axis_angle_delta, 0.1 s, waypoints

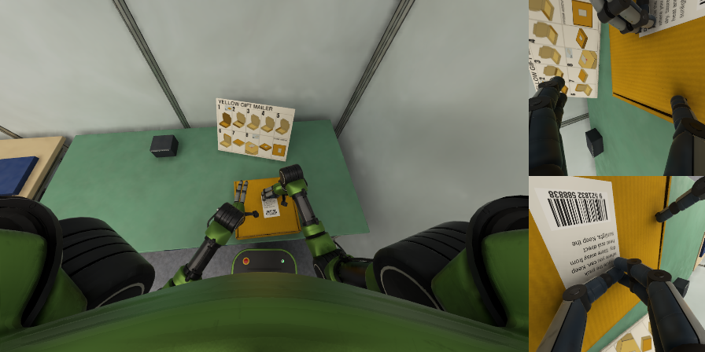R 410 -7 79, -7 66 -74, -9 74 67, 0, tips 0 0 144, 12 4 148, -12 6 147. L 383 96 141, 80 -9 -59, -59 7 -81, 126, tips 0 81 143, 12 -74 147, -12 -74 147. Base. Head 0 62. Camera 96 0 892, 47 0 -88, 0 -100 0

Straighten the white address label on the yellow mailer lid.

right position: 0.0 -0.2 0.8; rotation: -0.08 0.55 -0.83 0.4; gripper: 2.8; thumb: 0.0 -3.0 0.8; index: 0.0 2.4 0.5; middle: 0.0 2.7 0.5
left position: -0.2 0.0 0.5; rotation: 0.37 -0.29 0.88 0.5; thumb: 0.0 0.7 -0.4; index: 0.0 0.0 0.0; middle: 0.0 0.0 0.0
base: 0.0 0.0 0.0
head: 0.5 0.0
